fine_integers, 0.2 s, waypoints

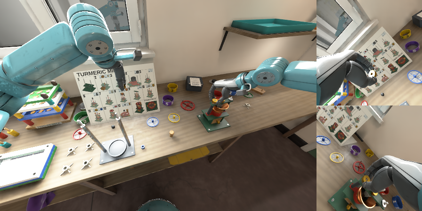R 556 -283 175, 1 0 -100, 91 42 1, 16, tips 13 30 124, 24 62 125, 7 60 125. L 525 146 283, 1 0 -100, -97 -26 -1, 19, tips 15 -28 124, 24 -62 126, 6 -62 126. Base. Head 0 45. Camera 165 -1 524, 71 0 -71, 0 -100 0
55552,-28267,17457,16880,26431,76,1584,1347,2991,12420,2399,6154,12476,694,5996,12485,52541,14621,28269,-24896,19045,-78,1890,1474,-2802,12411,2352,-6186,12553,627,-6197,12584,0,0,0,6,7848

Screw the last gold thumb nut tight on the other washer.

55604,-28169,17558,16916,26397,60,63,1868,6210,11116,2132,4867,12021,571,4602,11793,52559,14672,28271,-24900,19046,-83,415,1574,-3402,12311,2334,-5914,12449,650,-5754,12422,-8,10,3,11,7851
